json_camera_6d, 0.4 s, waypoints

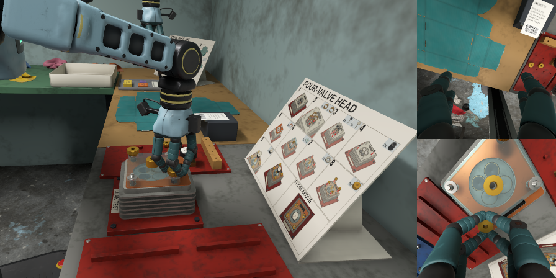R -70 60 617, -7 92 39, 48 -31 82, 0, tips 19 -6 130, 19 5 131, -19 7 131, -19 -4 130. L -205 -327 1067, -7 92 38, 48 37 -80, 112, tips 19 66 131, 19 -66 131, -19 -66 131, -19 66 131. Base. Camera 1213, 7 -92 -38
{"right": {"position": [-0.070, 0.060, 0.617], "rotation": [-0.876, -0.238, 0.420, 0.478, -0.310, 0.822], "gripper": 0.000, "thumb": [0.019, -0.006, 0.130], "index": [0.019, 0.005, 0.131], "middle": [-0.019, 0.007, 0.131], "ring": [-0.019, -0.004, 0.130]}, "left": {"position": [-0.205, -0.327, 1.067], "rotation": [0.874, -0.129, 0.469, 0.481, 0.369, -0.795], "gripper": 0.112, "thumb": [0.019, 0.066, 0.131], "index": [0.019, -0.066, 0.131], "middle": [-0.019, -0.066, 0.131], "ring": [-0.019, 0.066, 0.131]}, "base": [0.000, 0.000, 0.000]}

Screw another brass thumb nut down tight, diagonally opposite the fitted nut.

{"right": {"position": [-0.071, 0.059, 0.616], "rotation": [-0.997, -0.050, -0.059, -0.035, -0.390, 0.920], "gripper": 0.032, "thumb": [0.018, -0.025, 0.131], "index": [0.019, 0.025, 0.131], "middle": [-0.019, 0.023, 0.131], "ring": [-0.019, -0.028, 0.131]}, "left": {"position": [-0.205, -0.327, 1.067], "rotation": [0.874, -0.129, 0.469, 0.481, 0.368, -0.796], "gripper": 0.112, "thumb": [0.019, 0.066, 0.131], "index": [0.019, -0.066, 0.131], "middle": [-0.019, -0.066, 0.131], "ring": [-0.019, 0.066, 0.131]}, "base": [0.000, 0.000, 0.000]}
